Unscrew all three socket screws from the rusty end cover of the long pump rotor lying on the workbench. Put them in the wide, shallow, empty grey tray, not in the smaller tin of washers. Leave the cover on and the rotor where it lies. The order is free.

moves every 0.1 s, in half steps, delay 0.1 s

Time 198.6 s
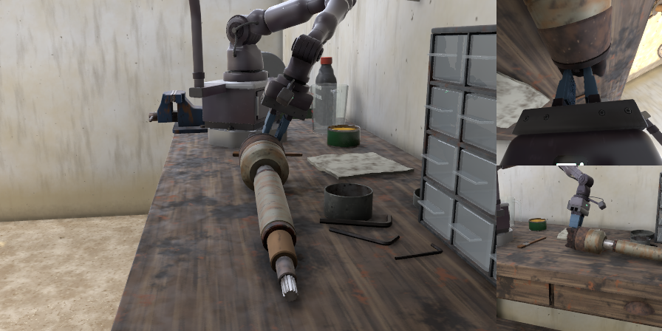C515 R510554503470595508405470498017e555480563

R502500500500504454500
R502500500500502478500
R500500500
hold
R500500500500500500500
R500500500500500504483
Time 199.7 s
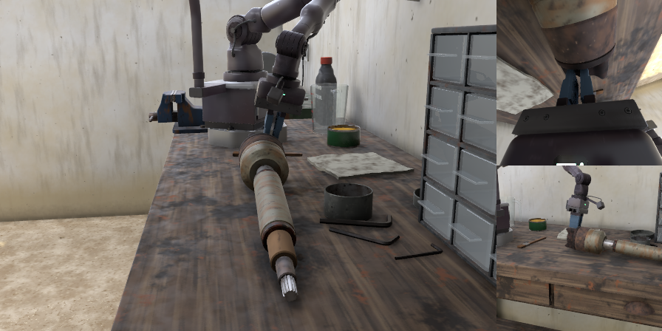C515 R509553503469595508405469498008e553477562

R498502500504490606500e535664547
R500500500502494566500
hold
hold
hold
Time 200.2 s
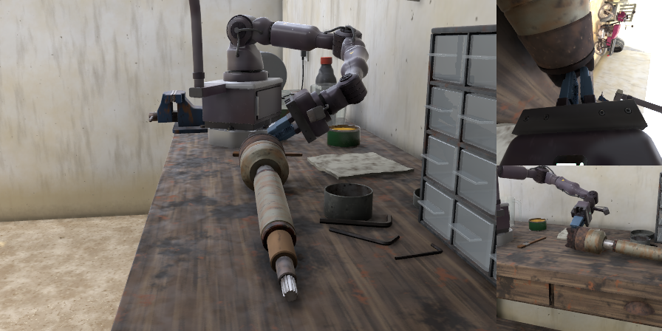C515 R510553503414551504449414493008e562507572

hold
R500500500503502486510
R502500500501504466509
R502500500500506438500
R502500502502506413500e466368459
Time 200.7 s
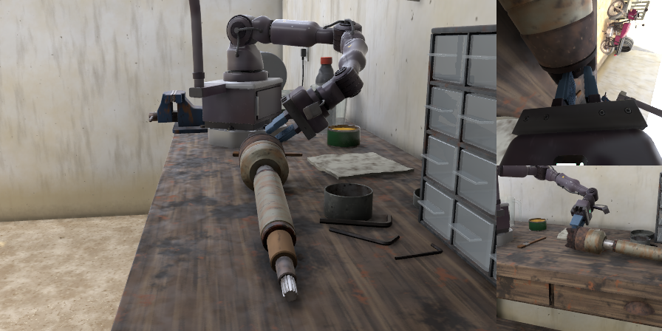C515 R510553503421561505439421494017e562502571

R500500502501508401500e437360446
R500500500499508406500e412376440
R500498498497506428500e419416451
R502500498498504454500e443454469
R500502500500502478500
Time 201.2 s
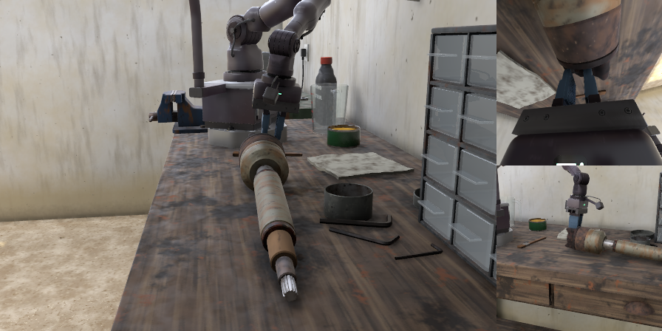C515 R510553503491599508400491499017e545469557

R500500500
hold
hold
R498500500500498520483
R498500502500496544500
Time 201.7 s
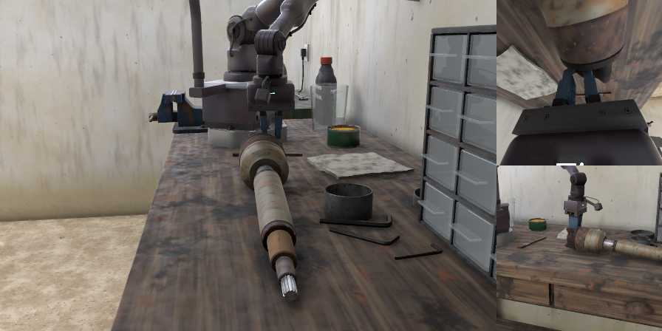C515 R510554503500600508400500500017e542467555

R500502502503494574500
R498502502503492600500e594636564
R498502502502490612500e574670565
R500500500502490606500e537664551
R500500500502494564500e508600525
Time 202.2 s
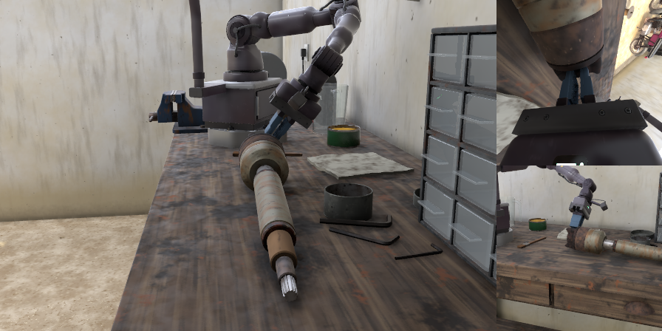C515 R509553503425565506434425495008e562503571

R500500500502498522500
hold
hold
R500500500503500486510
R500500500503502466509
